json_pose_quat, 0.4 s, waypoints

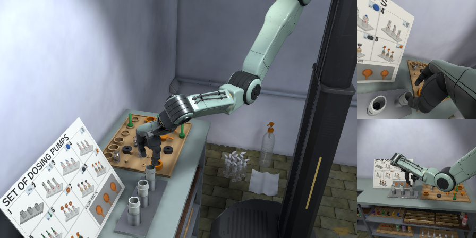R 514 445 139, 0 0 -100, 75 -66 0, 23, tips 19 26 148, 20 83 150, 8 53 83, -14 49 75. Camera 267 1446 883, 13 -86 -50, -98 -17 4
{"arm": {"position": [0.514, 0.445, 0.139], "rotation": [0.001, -0.910, -0.415, -0.001], "gripper": 0.023, "thumb": [0.019, 0.026, 0.148], "index": [0.020, 0.083, 0.150], "middle": [0.008, 0.053, 0.083], "ring": [-0.014, 0.049, 0.075]}}

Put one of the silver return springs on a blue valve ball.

{"arm": {"position": [0.589, 0.387, 0.141], "rotation": [0.001, -0.838, -0.546, 0.001], "gripper": 0.028, "thumb": [0.019, 0.023, 0.148], "index": [0.019, 0.088, 0.150], "middle": [0.008, 0.053, 0.088], "ring": [-0.014, 0.049, 0.079]}}
